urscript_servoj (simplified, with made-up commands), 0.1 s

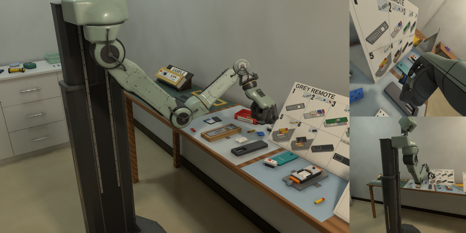R joints -76 37 89 -36 -107 52, 341 588 124, 0 0 -100, 99 12 0, 15, tips 23 31 130, 23 78 131, 8 53 77, -13 51 68. Torso joints 572. Base. Camera 1195 -464 737, -76 51 -40, 57 82 -3
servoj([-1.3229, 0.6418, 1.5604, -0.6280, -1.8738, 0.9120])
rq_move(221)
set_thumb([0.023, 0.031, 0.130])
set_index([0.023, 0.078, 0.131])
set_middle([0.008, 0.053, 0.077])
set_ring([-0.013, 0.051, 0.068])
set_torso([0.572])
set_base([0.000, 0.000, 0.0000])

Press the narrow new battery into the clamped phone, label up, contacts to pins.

servoj([-1.3248, 0.6417, 1.5612, -0.6302, -1.8743, 0.9124])
rq_move(255)
set_thumb([0.024, 0.049, 0.123])
set_index([0.026, 0.061, 0.123])
set_ring([-0.013, 0.051, 0.069])
set_base([0.026, 0.000, -0.0001])
